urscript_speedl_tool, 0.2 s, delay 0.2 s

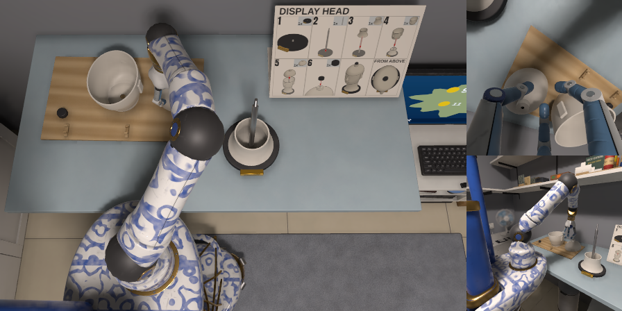R -184 1055 563, -9 100 -1, -100 -9 -2, 40, tips 0 -28 147, 24 14 146, -24 14 146. Base. Camera 1213, 0 94 33, 100 0 0

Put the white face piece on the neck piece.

speedl(in_tool([-0.111, 0.149, 0.011, -0.47, 0.02, 0.07]), a=5)
rq_move(184)
set_thumb([0.000, 0.000, 0.000])
set_index([0.000, 0.000, 0.000])
set_middle([0.000, 0.000, 0.000])
set_base([0.000, 0.000, 0.00])
